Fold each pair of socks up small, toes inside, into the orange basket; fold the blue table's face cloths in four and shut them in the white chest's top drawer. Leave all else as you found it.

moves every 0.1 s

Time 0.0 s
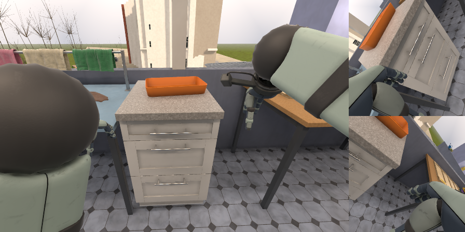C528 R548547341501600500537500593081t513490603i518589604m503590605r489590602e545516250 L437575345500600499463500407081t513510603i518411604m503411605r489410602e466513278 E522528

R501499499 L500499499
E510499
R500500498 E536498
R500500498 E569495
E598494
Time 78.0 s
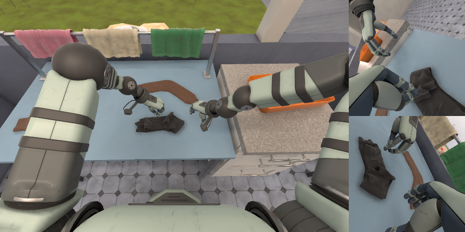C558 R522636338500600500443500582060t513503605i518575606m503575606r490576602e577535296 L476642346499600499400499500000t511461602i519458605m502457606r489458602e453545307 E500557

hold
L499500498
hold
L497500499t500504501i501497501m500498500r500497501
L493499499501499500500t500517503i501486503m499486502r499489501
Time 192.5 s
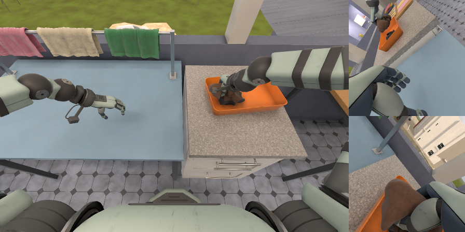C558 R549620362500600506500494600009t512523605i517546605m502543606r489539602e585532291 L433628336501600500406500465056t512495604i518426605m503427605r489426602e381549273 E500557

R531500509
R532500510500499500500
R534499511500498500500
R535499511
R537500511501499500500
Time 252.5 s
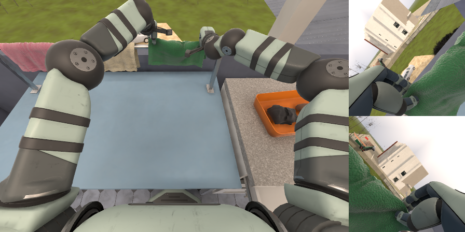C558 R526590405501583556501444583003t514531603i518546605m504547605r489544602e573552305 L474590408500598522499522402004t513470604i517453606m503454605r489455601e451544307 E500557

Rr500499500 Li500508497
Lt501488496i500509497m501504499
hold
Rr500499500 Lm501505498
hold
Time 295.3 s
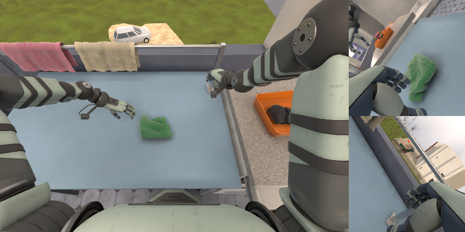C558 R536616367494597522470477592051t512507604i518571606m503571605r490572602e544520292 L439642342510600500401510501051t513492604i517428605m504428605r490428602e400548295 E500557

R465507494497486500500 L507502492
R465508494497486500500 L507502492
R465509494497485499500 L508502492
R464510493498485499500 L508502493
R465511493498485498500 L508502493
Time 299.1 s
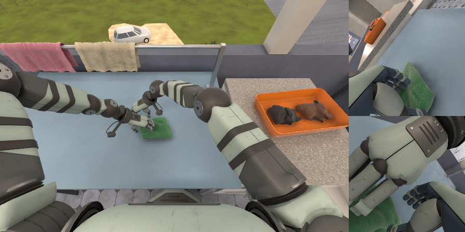C558 R456653350501600500400501491049t512509604i518570606m503570605r490571602e520573306 L460653330501600500400501491051t513492604i517428605m504428605r490428602e409547300 E500557

R499508498500500498500t500501500i500500499m500499500r500499500 L501508498500500498500
R500509499500500497500t500504500i500498500m500499500r500499500 L502509498500500497500
R499509499501500497500t500498500i500499500 L502509499501500497500
R498510499501500497500i500499500e496513497 L501509499501500497500
R498510499502500497500e497512497 L501509498500499497500
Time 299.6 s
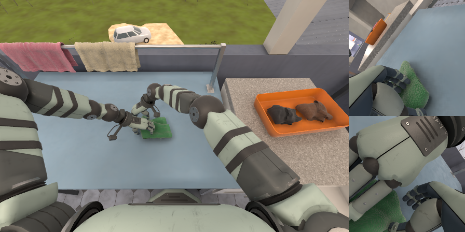C558 R455659351506600500401506491045t513511605i518568605m503569605r490570602e518578305 L460658329506600500401506491051t513492604i517429605m504428605r490428602e408552301 E500557

R500508498501500497500e498513496 L502509498500499497500
R501506498 L502509498501500498500
R503503497 L501507498501500498500
R503501498500500499500 L501504499500500499500
hold
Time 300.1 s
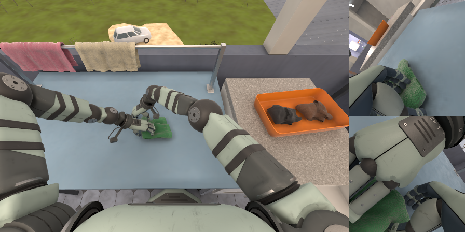C558 R455661351509600501401509491046t513510605i518568605m503569605r490570602e517582304 L461661329511599501401511491051t513492604i517429605m503429605r490428602e407557302 E500557

hold
Li501499500
Lm500499501
Li500498501
R501500498 L500502498
R502502498
R502503498
R503502498
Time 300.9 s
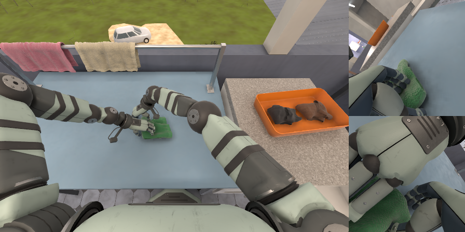C558 R455662351509600501401509491046t513510605i518568605m503569605r490570602e517583304 L461661329511599501401511491052t513492604i517428606m503428606r490428602e407557302 E500557

hold
R502499498 Li501499499
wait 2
Rt500501500i500499500 Lt500499500i500501500m500501500r500501500
R502499498t500504500i500496500m500496500r500496500 L501502498t500495500i500505500m500504499r500504500
R503499498t500505500i500495500m500495500r500495500 L502502498t500494500i500506500m500505499r500505500
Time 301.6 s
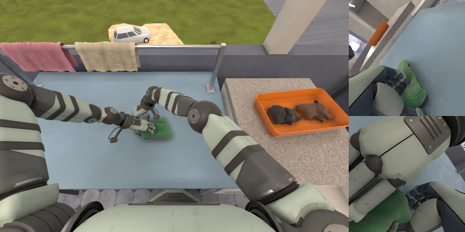C558 R455662350509600501401509491044t513511605i518567605m503568605r490569602e517583304 L461661329511599501401511491049t513491604i518429605m504429605r490429602e407557302 E500557

Rt500505500i500495500m500495500r500495500 L502502499t500495500i500506500m500505500r500505500
R503499499t500504500i500495500m500495500r500495500 L501502499t500496500i500505500m500505500r500505500
Rt500504500i500495500m500495500r500495500 L501502498t500496500i500505500m500504500r500505500
R503499498t500504500i500496500m500495500r500495500 L501502498m500505500r500505500
R503500498t500504500i500496500m500495500r500496500 L501503499t500497500i500504500r500505500
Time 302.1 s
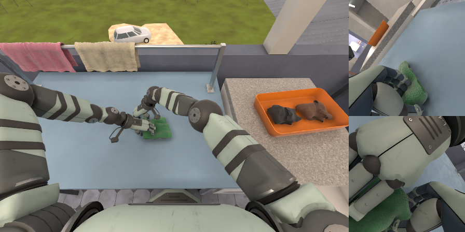C558 R456663350509600501401509491030t513517605i518559605m503560605r490560602e518582304 L462661329511599501401511491037t513484604i518434605m503435605r490436602e407557302 E500557

R503501499t500505500i500496500m500495500r500496500 L501503499t500497500i500505500m500505500r500505500
R503502499t500505500i500496500m500495500r500496500 L501502499t500496500m500505500r500505500
R503502499t500505500i500495500m500495500r500496500 L501502499m500505500r500505500
R504503499t500506500i500495500m500495500r500496500 L501502499t500496500i500504500m500505500r500505500
Rt500506500i500495500m500495500r500496500 L501503499t500496500m500505500r500506500
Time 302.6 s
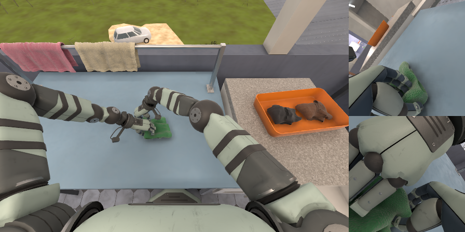C558 R457663351509600501401509491018t513522605i518553605m503552605r490554602e518583305 L463661330511599501401511491030t513481604i518438605m503439606r490444602e408557303 E500557

R503502498t500506500i500494500m500495500r500496500 L501503499t500496500i500504501m500506500r500506500
R503502498t500507499i500494500m500495500r500496500 L501502499t500495500m500506500r500506500
R504503498t500508499i500493499m500495500r500496500 Li500504500m500507499r500506499
Rt500503499i500492499m500495500r500496500 L501503499t500494500i500506500m500507499r500507499
R503502499m500494499r500496500 Lt499494500i500506500m500507499r500506499
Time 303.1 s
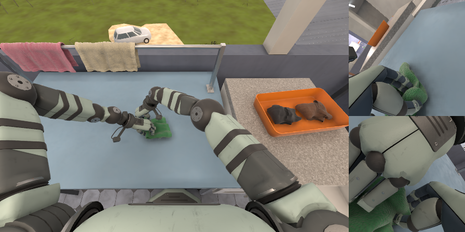C558 R458663351509600501401509491010t512525605i518549606m503546606r490548602e519582305 L464661330511599501401511491022t513478605i518442606m503445606r489451602e408557303 E500557

R504502499i500497499m500493499r500495500 L501503499t499493499i500506499m500507499r500506500
Rm500493499r500495500 Lt500497499i500507499m500507499r500506500
R504502499t501513497i499492497m501497498r500494500 L501503499i500507499m500507499r500506499
Rt503526490i498483493m501494495r500494500 L500502499t500494499i500502500m500503499r500503499
R503502499t505538481i498476489m501490493 Lt502477493i499509497m500506497r501497499
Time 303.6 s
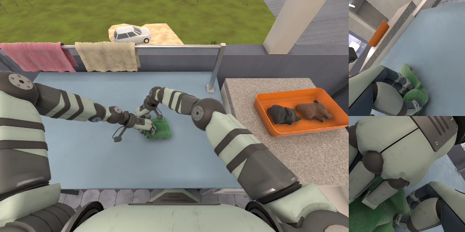C558 R458663351509600501401509491005t513526605i519546606m503542605r490540602e519582305 L465661330511599501401511491018t512479605i518447606m503450606r489457603e409557303 E500557

Rt505538479i497476488m501489493 Lt504464485i499517493m501510495
R502502498 Lt505460479i499521491m501512494
Rt505537479i497475487m500488494
Rt506537479 Lt505468481i500520491r500502500
Rt506538479 Lt506468481i502521491m501514494
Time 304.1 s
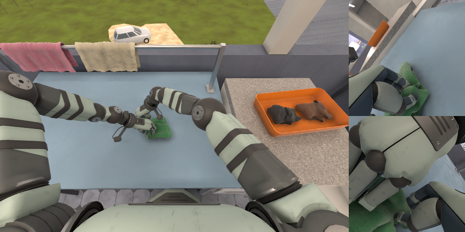C558 R459663351509600501401509491002t513528604i518544606m504541605r490538602e520582306 L465661330511599501401511491007t513468603i516448605m503449606r490453603e409557303 E500557

R502503499i497475486m501487493
Rt505539478 L499503498t505468481
Ri497474486 Li503521491r500503499
Lm501514493
hold
Lt505467480
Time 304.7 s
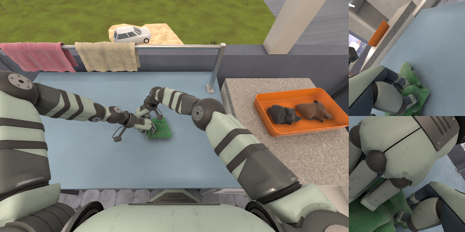C558 R458664351508600501401509491002t512528604i518544606m503541605r490538602e519582306 L465661330511599501401511491006t513468603i516448605m504449606r489454603e409557303 E500557

Ri497474486 Lm500515493
hold
R504499499m502487493 L499500497499501502500
R505494499500501501500 L500495497
R506490500500502502500t506540478 L501492498499502503500
R506486500500502502500 L503488498499502504500
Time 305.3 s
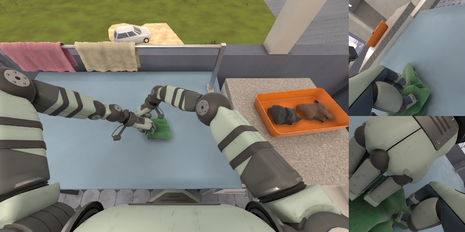C558 R460661351507600500401507493001t512528605i518544606m503540606r490538602e522578306 L465658330508600500401508493006t514468603i516448605m504450606r489454603e410554302 E500557

R507483499500502503500t506540477 L504486497499503504500i500522490
R507482498500503503500t506540477i496474485m502487492 L504484498500503503500
R509482499500503502500 L505483498500502502500
R509482500 L505483498
R509481500500501501500 L506483499500501501500
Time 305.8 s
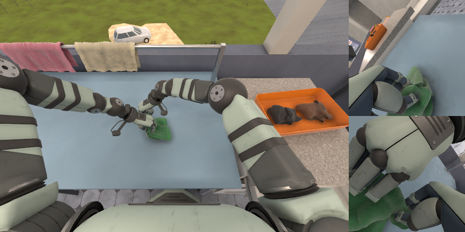C558 R464652351504600500400504496001t513528605i519544606m503540606r490538602e529568309 L466650329504600499400504496006t515468603i519449605m504450606r489454603e412546301 E500557

R510481500500501501500 L506482499500501501500
R511480499500501501500 L507482498500501501500
R511480499 L508482498500501501500
R511480500500501501500 L508482498500501501500
R511481500 L508482498500501501500
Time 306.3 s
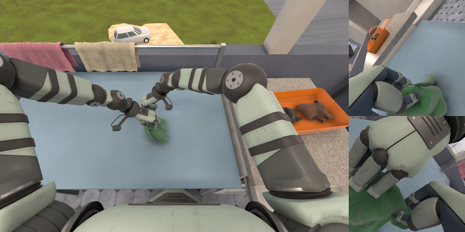C558 R469642351502600500400502498001t513528605i519544606m503540606r490538602e535558310 L470641329502600499400502498006t515468603i519449605m504450606r489454603e414539299 E500557

R512481500500501501500 L509483498500501501500
R512481499 L509483498500501501500
R512482499 L509483498500501501500
R512483499500501500500 L509484498
R512484500 L510485498500501501500t503466480
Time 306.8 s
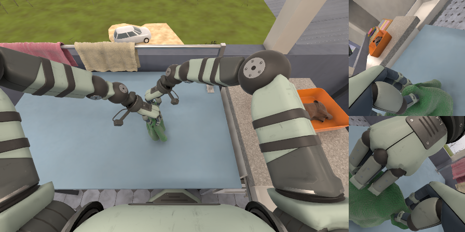C558 R474632351502600500400502500001t513528605i519544606m504540606r490538602e541550309 L474632329501600499400501499006t515468603i519449605m504450606r489454603e417532296 E500557

R512484500500501501500 L510485498
R511486499 L509487498500501501500
R511487500 L508488497
R510488500500501500500 L508489497
R509489499 L507490498
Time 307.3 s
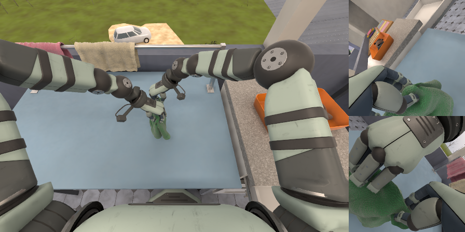C558 R479625351501600500400501501001t513528605i519544606m504540606r490538602e547544307 L479626328499600499400499501005t515468604i519449605m504450606r489454603e419528294 E500557

R506493499 L505494498
hold
hold
L500499499
hold
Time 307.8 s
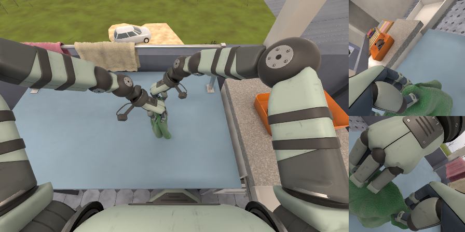C558 R480624351501600500400501501001t513528605i519544606m504540606r490538602e548543307 L479624328499600499400499501005t515468604i519449605m504450606r489454603e420527294 E500557

hold
hold
hold
hold
hold
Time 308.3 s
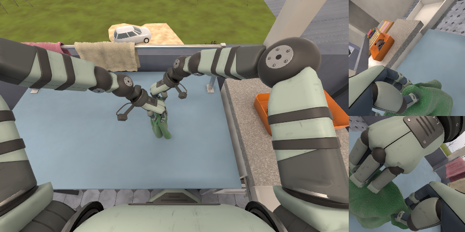C558 R480624351501600500400501501001t513528605i519544606m504540606r490538602e548543307 L479624328499600499400499501005t515468604i519449605m504450606r489454603e420527294 E500557

hold
hold
hold
hold
R504495499 L503494499
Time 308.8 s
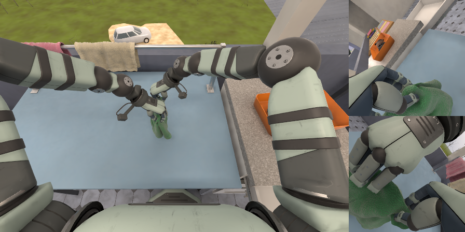C558 R480624351501600500400501501001t513528605i519544606m504540606r490538602e548543307 L479624328499600499400499501005t515468604i519449605m504450606r489454603e420527294 E500557

R508490499 L507488500
R512489498e511497499 L510486500
R514492498 L512488499
R517496498 L515493499
R520500499 L517497500
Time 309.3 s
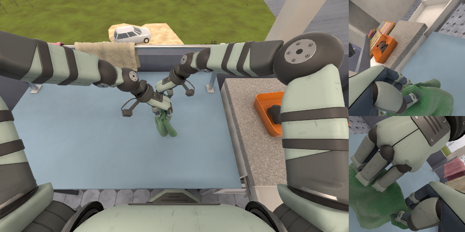C558 R487620351501600500400501501001t513528605i519544606m504540606r490538602e553540305 L485619329499600499400499501005t515468604i519449605m504450606r489454603e423525293 E500557

R520503499 L520501499e511506508
R517506499 L522504499
R510511499 L515508498
R503516499 L506513498
R499521499 L500519499
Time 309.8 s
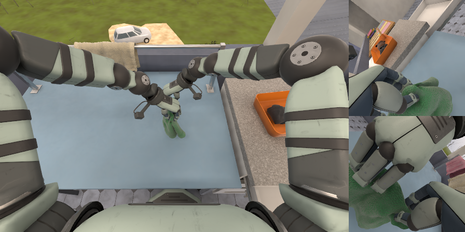C558 R493626351501600500400501501001t513528605i519544606m504540606r490538602e557541306 L492623329499600499400499501005t515468604i519449605m504450606r489454603e428527297 E500557

R497524499 L497524499500501500500
R495525499 L496525499
R493523499 L494523499
R490521498 L491522499
R487520498 L487521498
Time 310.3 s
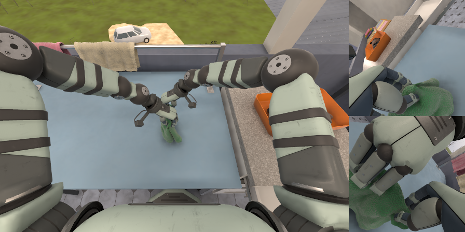C558 R489639351501600500400501501001t513528605i519544606m504540606r490538602e553549309 L489636329499600499400499502005t516468604i519449605m504450606r489454603e428535302 E500557

R485519499 L485520498
R484518499 L484519499
R485517499 L485518499
R485517499 L485518499
R485516499 L485517499
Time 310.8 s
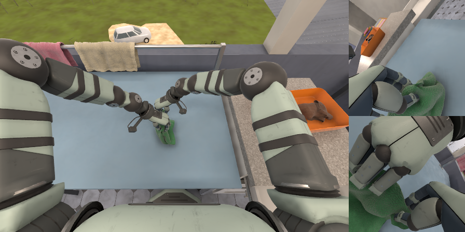C558 R481649351501600500400501501001t513528605i519544606m504540606r490538602e546558311 L481647329499600499400499501005t516468604i519449605m504450606r489454603e425542304 E500557

R485515498 L484516499
R485514498 L484514499
R486513499 L484514499
R486512499 L486512500
R486511499 L486511499
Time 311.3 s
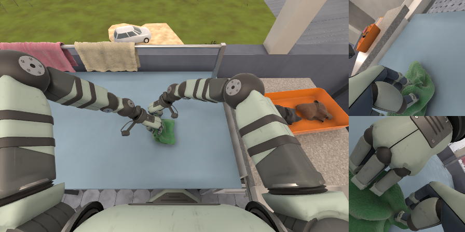C558 R473656351501600500400501501001t513528605i519544606m504540606r490538602e539566311 L473655329499600499400499501005t516468604i519449605m504450606r489455603e421547305 E500557

R487509499 L487509499
R488508498 L487508499
R489507498 L488507499
R491505499 L489506499
R494502499 L494503499
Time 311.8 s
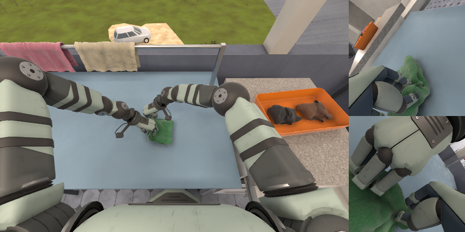C558 R467660351501600500400501501001t513528605i519544606m504540606r490538602e533572310 L466659329499600499400499501005t515468604i519449605m504450606r489455603e418550305 E500557

hold
L501500499
hold
hold
hold
Rt505536481i496477488m501490494r500502500 Lt502470483i498519492m500512494r500501500
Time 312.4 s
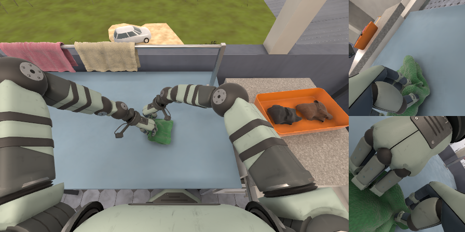C558 R466661351501600500400501501001t513528605i519544606m503540606r490538602e532573310 L466659329499600499400499501005t516468604i519449605m504450606r489455603e418551305 E500557

Rt502519492i498493496m500502498r500507500 Lt499487494i498507497m500502498r500493500
Rt500496499i499512500m500516500r498521501 Lt497508500i497494500m500491499r500485500
Rt500488500i499517500m500519501r499522500 Lt496515501i496488501m500487500r501487500
Rt501484500i499517498m501515499r500516500 Lt497517501i497489500m500487500r501491499
Rm500510499r501508499 Lt498514500i498491500m501491500r500494499
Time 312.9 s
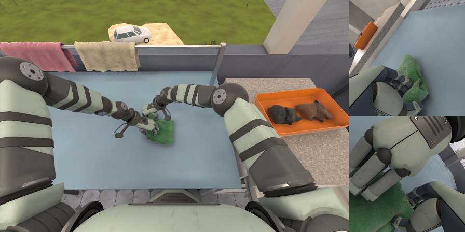C558 R466660351501600500400501501031t513517604i517562605m504560605r489561603e532573310 L466659329499600499400499501033t512483605i518438605m503438605r490440602e418551305 E500557

Rt500496500i500504499m500504499 L501499499t500505500i498494500m501494500
Ri501500500 Lt500499500i499496500
Li499498500m500498500
Li500500499m500500499
Li500501500m500501500
Lt501493499i501503500r500502500
L500498499t501484497i501508500m500504500
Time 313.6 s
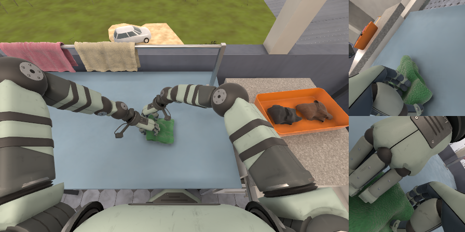C558 R466661351501600500400501501035t513516604i518563605m503563605r489563602e532573310 L466659329499600499400499501036t512483604i517435605m504434605r489437602e418551305 E500557

R499497499 L499497499t502477494i501512498m500506499r500502500
R498495499 L498495499t501485496m500506499r500503500
R498494499 L498494499t500495499i500505499m500505499r500505500e495499498
R498494498 L497494499t500503501i500501500m500502500r500505500
R498494498 L497495499t500505502i500500501r500504500
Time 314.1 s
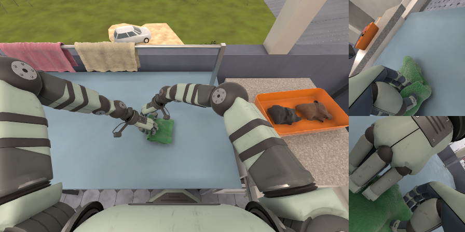C558 R465659351501600500400501501035t513516604i518563605m503563605r489563602e531572310 L465657329499600499400499501012t513467601i518444604m504441604r489443602e416549304 E500557

R498496499 L498496499t500505502r500503500
R500498499 Lt499504502i500499501
L501499499m500501501
Lt500502501r500502500
hold
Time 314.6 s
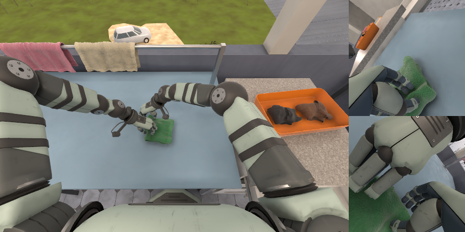C558 R464658351501600500400501501035t513516604i518563605m503563605r489563602e531571310 L464656329499600499400499501018t513473604i518443605m504442605r489446602e415549304 E500557

Lt500508500i500498500m500498500r500494500
R501496499t500498500i500502500m500503500r500503500 L501498499t500505500i500499500m499500500r500495500
R501486499t500494500i500506500m500507500r500506500 L500495499t500507500i500497500m500497500r500493500
R502476499t500493500i500507500m500508500r500507500 L499490498t500508500i500494500m500494500r500492500
R503472500m500505500 L499487498t500510500i500491500m500491500r500490500
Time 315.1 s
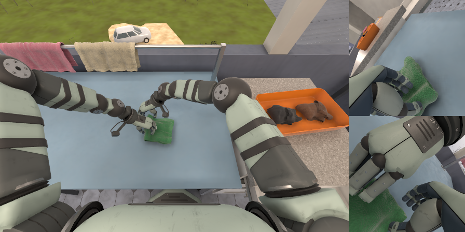C558 R465653351501600500400501501045t513511604i518568605m503568605r489569602e532567310 L464654329499600499400499501030t513482604i518439605m504439605r489439602e415547303 E500557

R505473500500501500500 L499487497t500510500i500490500m500491500r500490500
R510476502500505501500 L498486498t500507500
R516480503500508501500e520484501 L497486498
R526483505500510500500e526485501 L496487498i500499500
R536484507500512500500 L496488498500499500500
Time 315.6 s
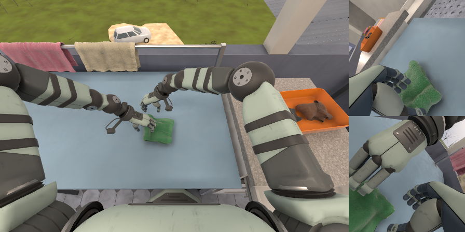C558 R471641353500600500401500512049t513509604i518570605m503570605r489571602e541556310 L462647328499600499400499501049t513491604i518429605m504430605r489429602e413541300 E500557

R545486508500513500500 L495490498500497500500
R549487507500513500500 L495490498500495500500
R549489505500513500500 L494490498500493501500
R546491503500513501500 L493491497500493501500
R541492501500514501500 L492491498501494500500
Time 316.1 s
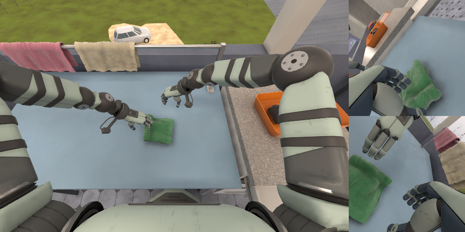C558 R495635357499600501406499535049t513509604i518570605m503570605r489571602e560547307 L458642328499600499400499492049t513492604i518429605m504430605r489429602e409537295 E500557

R536493499501515501500 L491491498501494500500
R533493498501516501500 L490492498500494500500
R532494498501516501500 L489493498500493500500
R531494498502516502500e526496489 L489493498500494500500
R530494497502516502500e525498489 L489493498500494500500
